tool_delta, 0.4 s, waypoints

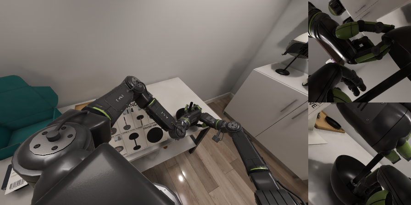R 274 624 397, -22 93 29, -57 -36 74, 0, tips 14 38 124, 23 50 124, 7 52 126, -10 43 56, -22 41 51. L 227 510 448, 7 7 100, -100 -1 7, 27, tips 15 -25 124, 24 -68 126, 6 -66 125, -10 -42 59, -22 -40 54. Base. Head 37 46. Camera 674, 0 73 69, 100 0 0

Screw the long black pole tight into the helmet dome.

R500500500500500500501t500511496i499494497m499494497r500500500l500500500 L496500500495512499507t500502500i500496499m500495500r500501506l500501504 B500500500
